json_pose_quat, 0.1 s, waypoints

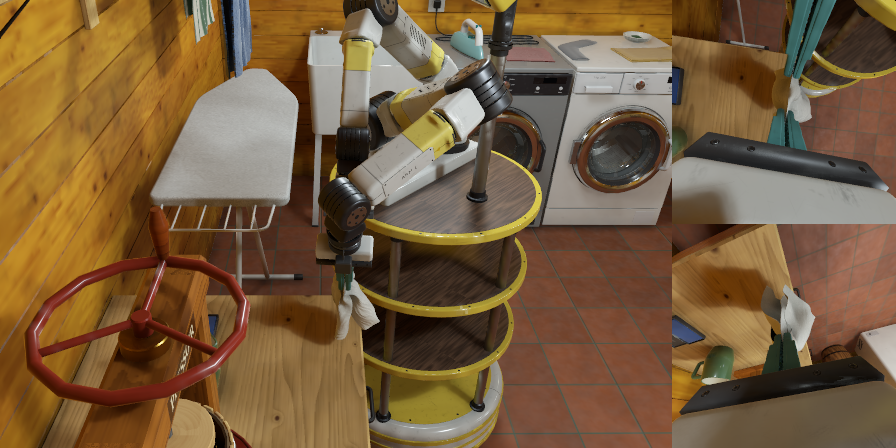R -85 446 190, -32 39 -86, -77 -63 0, 2. L -139 507 188, 22 -26 -94, -77 -64 0, 3. Camera -846 1279 986, 59 -61 -53, -72 -70 1
{"right": {"position": [-0.085, 0.446, 0.190], "rotation": [0.113, -0.873, 0.413, 0.235], "gripper": 0.002}, "left": {"position": [-0.139, 0.507, 0.188], "rotation": [0.073, 0.891, -0.421, 0.156], "gripper": 0.003}}

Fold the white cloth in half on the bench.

{"right": {"position": [-0.079, 0.451, 0.173], "rotation": [0.109, -0.874, 0.413, 0.231], "gripper": 0.003}, "left": {"position": [-0.133, 0.514, 0.172], "rotation": [0.081, 0.890, -0.420, 0.156]}}
